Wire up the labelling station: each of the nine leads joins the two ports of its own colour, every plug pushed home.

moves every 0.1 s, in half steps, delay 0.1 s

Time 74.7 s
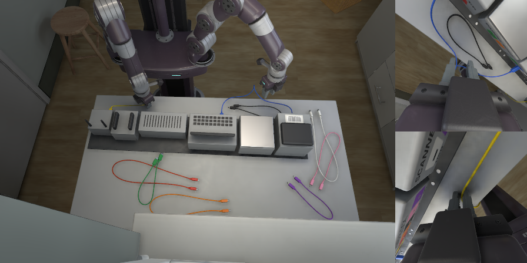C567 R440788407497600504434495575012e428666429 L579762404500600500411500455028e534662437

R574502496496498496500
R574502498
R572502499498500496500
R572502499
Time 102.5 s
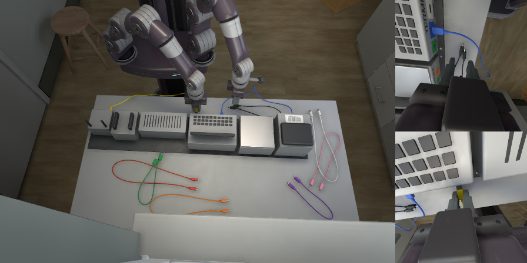C567 R498780396500600500400500505013e456677428 L543767400500600500513500599030e517659442

R496498500
hold
hold
hold
R498500494
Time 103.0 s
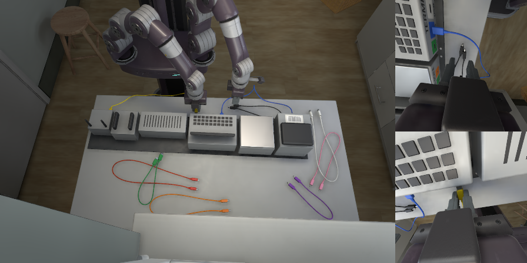C567 R498780396500600500400500505013e456677428 L543767400500600500513500599030e517659442

R495500488
R495500486
R497500488
R499498488
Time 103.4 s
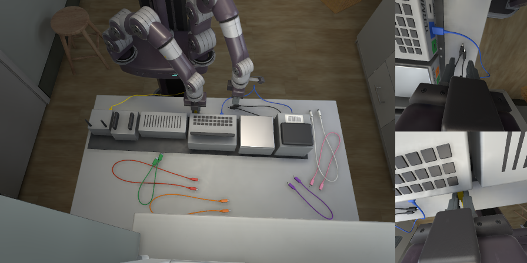C567 R498780393500600501400500506013e456678426 L543767400500600500513500599030e516659442

R497498486
R497496482
R497496480 L498500500
R497498482
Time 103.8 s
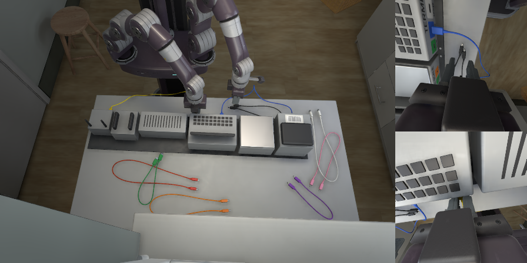C567 R498780391500600502400500505013e456679425 L543766401500600500513500599030e517659442

hold
hold
hold
R497498482
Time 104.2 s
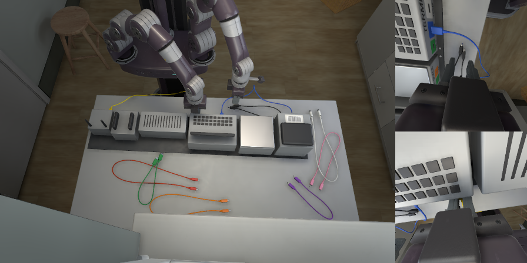C567 R498780391500600502400500505013e456679424 L543767401500600500513500599030e517659441

R497498478
hold
hold
hold
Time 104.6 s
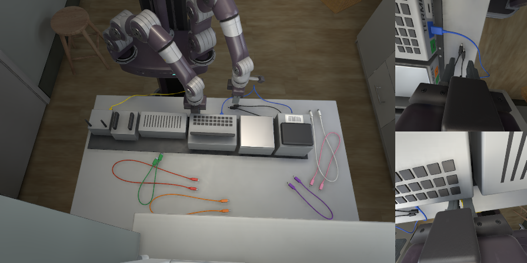C567 R498780390500600502400500505013e456680424 L543766401500600500513500599030e517659441

hold
R497498478
R497498476
R497498474
hold
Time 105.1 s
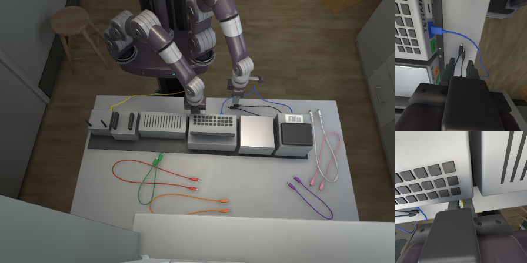C567 R498780390500600502400500505013e456680423 L543766401500600499513501599030e517659441

hold
R497498488
R498498498
R498498500
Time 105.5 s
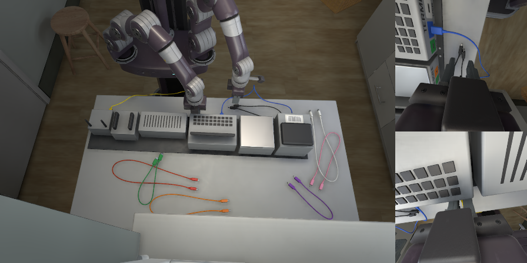C567 R498780390500600502400500505013e456680424 L543767401500600500513500599030e517659441

R498498500498500500510
R498498500498500500508
hold
hold
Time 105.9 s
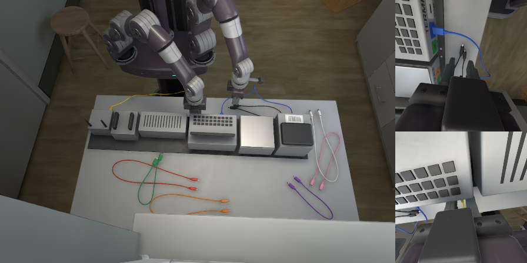C567 R498780390500600501400500505021e456679425 L543767400500600500513500599030e517659441

R498498502
hold
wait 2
R498498500500500500479
hold
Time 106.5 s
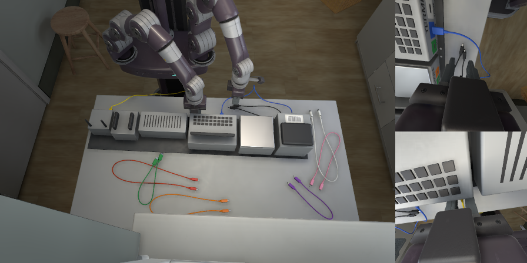C567 R498780390500600500400500505021e456679425 L543767400500600500513500599030e517659441

hold
hold
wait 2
R498498494
R497498486
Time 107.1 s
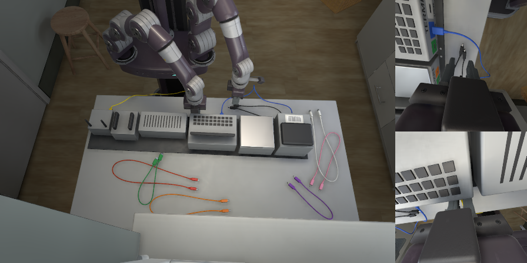C567 R497780390500600501400500505013e456679425 L543767400500600500513500599030e517659441

R497498480
R497500474
R497500472
hold
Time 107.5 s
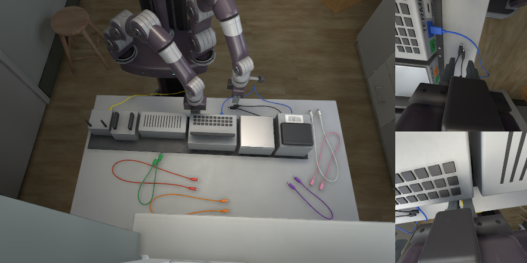C567 R498780390500600502400499505013e456680423 L543766402500600499513501599030e517659442

hold
R497498486
R498498498
R498498502
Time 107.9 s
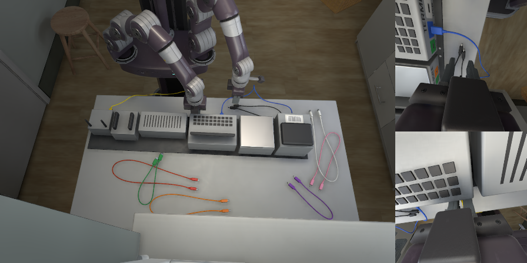C567 R498780390500600502400500505013e456680423 L543767401500600500513500599030e517659441

R498498500498500500513
R498496500498500500500
hold
R498498502
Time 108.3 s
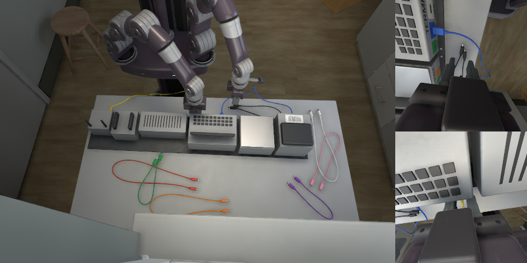C567 R497780390500600501400500505026e455679425 L543767400500600500513500599030e517659441

hold
hold
R498480504496498496500
R498456508492496494500
R494430508488494493500
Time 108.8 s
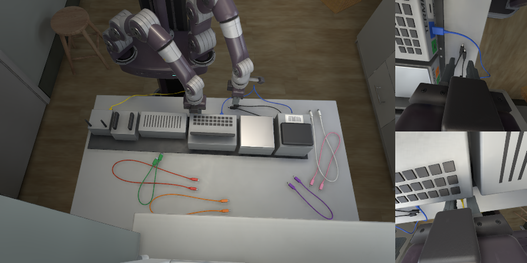C567 R498777390502600498400502504026e453676427 L543767400500600500513500599030e517659441

R492414502484494491500
R483408485484492491500
R476412465484492495500
R467426441484492497500
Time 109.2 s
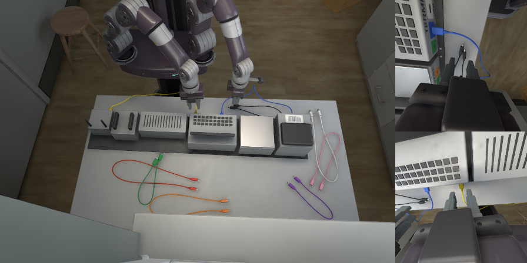C567 R495759388509599487400508498026e443666434 L543767400500600500513500599030e517659441

R463440428484492497500
R460450418484492499500
R460456416484492499500
R458470412486492501500
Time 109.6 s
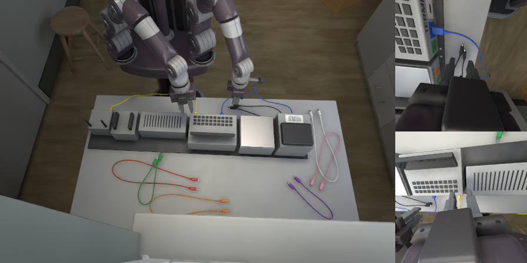C567 R488747372512597477401510491026e437664432 L543767400500600500513500599030e517659441

R456482410488492501500
R454500410488492501500
R454516412488492501500
R454530414486492501500
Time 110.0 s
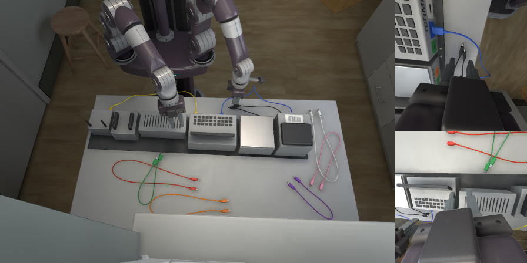C567 R479745353513594470402509484026e435667424 L543767400500600500513500599030e517659441

R456538414486492501500
R456540416484492499500
R456540416484492499500
R456540418484492499500
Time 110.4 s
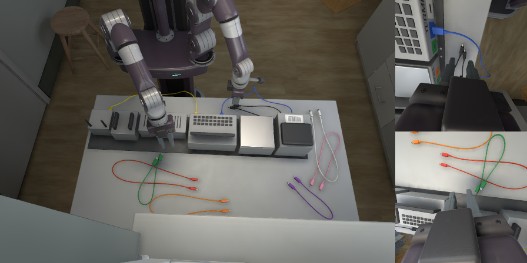C567 R469753335516591462403507477026e433674413 L543767400500600500513500599030e517659441

R458540418482492499500
R458540416482492497500
R458542416482492499500
R456542418482494499500
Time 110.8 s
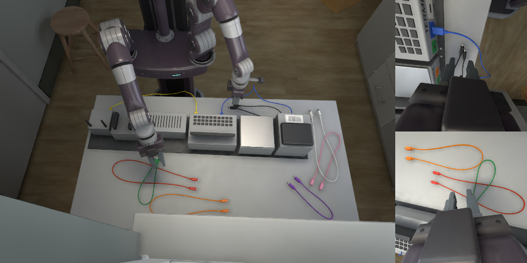C567 R461761316520586453405505470026e429684402 L543767400500600500513500599030e517659441

R458540418484494499500
R458538420484494499500
R461536428484494499500
R469528443486494499500
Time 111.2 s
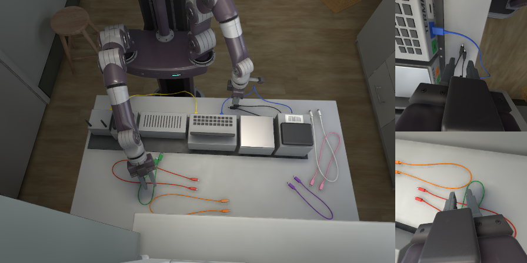C567 R452770299523580445406502465026e425697392 L543767400500600500513500599030e517659441

R480518461490496500500
R489508480
hold
hold
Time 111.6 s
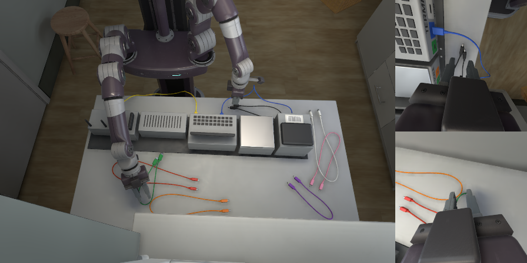C567 R448773291524577441407500462026e423703389 L543767400500600500513500599030e517659442

R500500502
R500502500498500498492
R505510488
R511520475500500500500
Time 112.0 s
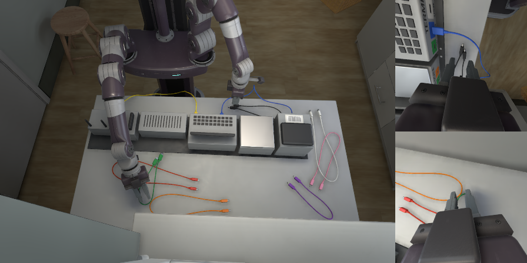C567 R448774291524577440407500463018e423705389 L543767400500600500513500599030e517659441

R514530465
R516536463
R511536475
R505534488
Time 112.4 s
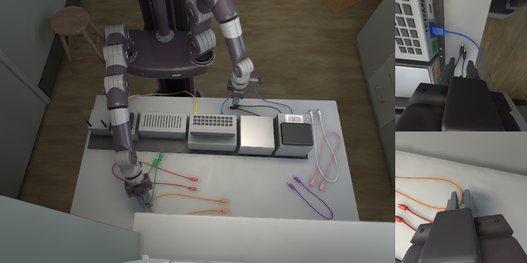C567 R451780284524577441407500462018e425718385 L543767400500600500513500599030e517659441

R502526496
R500518500
R498508502
hold
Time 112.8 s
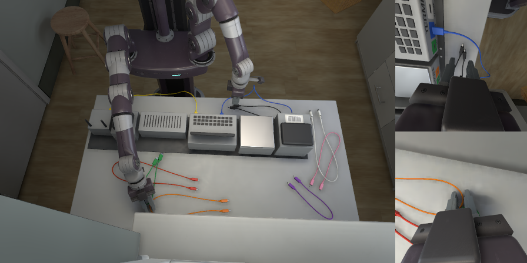C567 R452786282524577441407500462018e426728384 L543767400500600500513500599030e517659442

hold
hold
R498498502500500500482
hold
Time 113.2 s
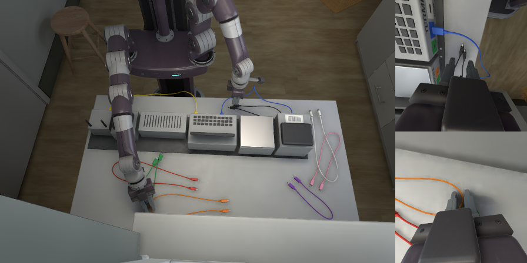C567 R452787282524577441407500462018e426728384 L543767400500600500513500599030e517659441

hold
hold
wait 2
R500494504500502502500
R500488506
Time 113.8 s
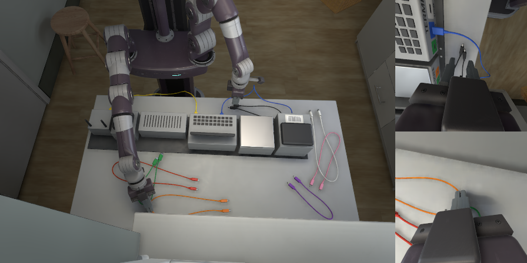C567 R452787282524577441407500463001e426728384 L543767400500600500513500599030e517659441

R502478508498502502500
R502468508498502504500
R507460512
R509450514500502502500
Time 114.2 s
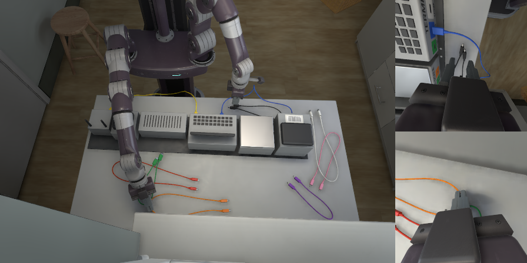C567 R453782283521577440407497464001e427720385 L543767400500600500513500599030e517659441

R511442516500504500500
R513432515500504500500
R517422517500504500500
R519414519498504498500
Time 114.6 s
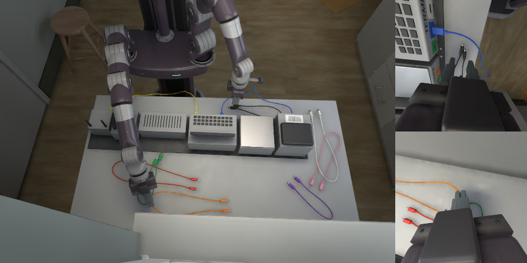C567 R456769286519577439406497466001e429709388 L543767400500600500513500599030e517659441

R523406521494504496500
R525400521494504494500
R527396521494504492500
R529396521492502490500
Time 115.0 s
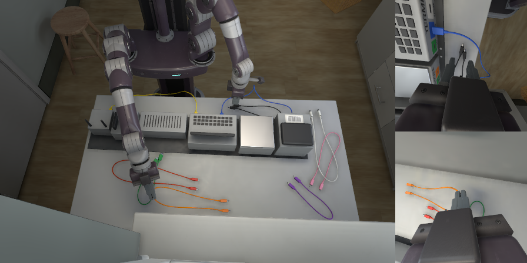C567 R461749290520574435405499469001e431695394 L543767400500600500513500599030e517659441

R531396521489502488500
R533396520489502488500
R535396518489500488500
R535396518489500486500
